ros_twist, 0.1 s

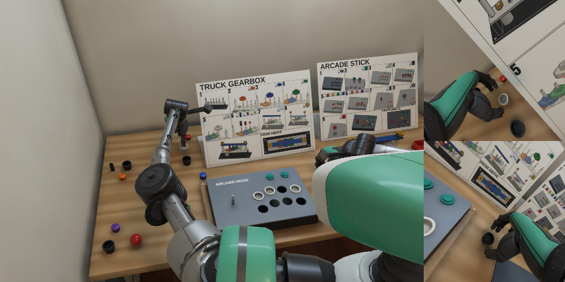R 594 -55 42, 0 0 -100, 95 30 0, 47, tips 15 16 124, 24 78 125, 6 78 125, -10 40 66, -22 39 60. L 709 447 67, -2 0 -100, -96 -29 1, 47, tips 15 -15 124, 24 -78 126, 6 -78 126, -10 -40 66, -22 -39 59. Base. Camera -183 212 789, 77 11 -63, 12 -99 -2

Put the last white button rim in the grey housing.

right_twist: {linear: {x: 0.000, y: 0.000, z: 0.000}, angular: {x: 0.00, y: 0.00, z: 0.00}}
right_gripper: {position: 0.047}
right_thumb: {thumb_x: 0.000, thumb_y: 0.000, thumb_z: 0.000}
right_index: {index_x: 0.000, index_y: 0.000, index_z: 0.000}
right_middle: {middle_x: 0.000, middle_y: 0.000, middle_z: 0.000}
right_ring: {ring_x: 0.000, ring_y: 0.000, ring_z: 0.000}
right_little: {little_x: 0.000, little_y: 0.000, little_z: 0.000}
left_twist: {linear: {x: 0.002, y: 0.000, z: -0.050}, angular: {x: 0.00, y: 0.00, z: 0.00}}
left_gripper: {position: 0.047}
left_thumb: {thumb_x: 0.000, thumb_y: 0.000, thumb_z: 0.000}
left_index: {index_x: 0.000, index_y: 0.000, index_z: 0.000}
left_middle: {middle_x: 0.000, middle_y: 0.000, middle_z: 0.000}
left_ring: {ring_x: 0.000, ring_y: 0.000, ring_z: 0.000}
left_little: {little_x: 0.000, little_y: 0.000, little_z: 0.000}
cmd_vel: {linear: {x: 0.000, y: 0.000}, angular: {z: 0.00}}
